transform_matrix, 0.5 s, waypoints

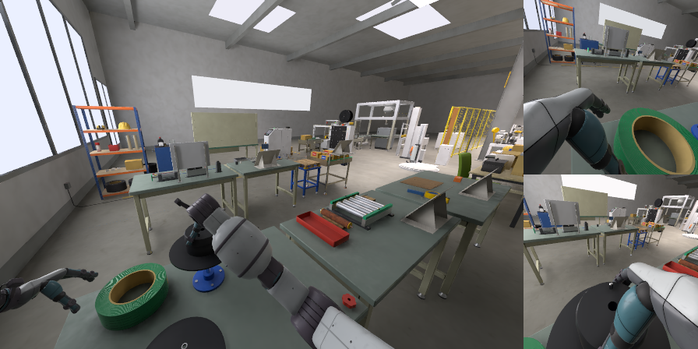R 837 -30 269, 29 34 -89, 76 -65 0, 119, tips 21 -23 147, 30 137 149, 5 137 150. L 847 415 116, 4 -64 -77, -100 -6 0, 119, tips 21 14 152, 30 -130 154, 6 -130 154. Base. Camera 136 -34 739, 89 -35 -30, -36 -93 0
right matrix: 0.580 0.761 0.291 0.837 0.679 -0.649 0.343 -0.030 0.450 -0.002 -0.893 0.269; gripper: 0.119; thumb: 0.021 -0.023 0.147; index: 0.030 0.137 0.149; middle: 0.005 0.137 0.150
left matrix: 0.043 -0.998 0.038 0.847 -0.765 -0.058 -0.641 0.415 0.642 -0.002 -0.766 0.116; gripper: 0.119; thumb: 0.021 0.014 0.152; index: 0.030 -0.130 0.154; middle: 0.006 -0.130 0.154
base: 0.000 0.000 0.000

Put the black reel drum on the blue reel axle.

right matrix: 0.574 0.761 0.303 0.840 0.686 -0.649 0.331 -0.033 0.448 0.018 -0.894 0.248; thumb: 0.021 -0.005 0.151; index: 0.029 0.117 0.154; middle: 0.007 0.128 0.151
left matrix: 0.043 -0.998 0.039 0.846 -0.765 -0.058 -0.641 0.415 0.642 -0.002 -0.766 0.116; thumb: 0.021 0.013 0.152
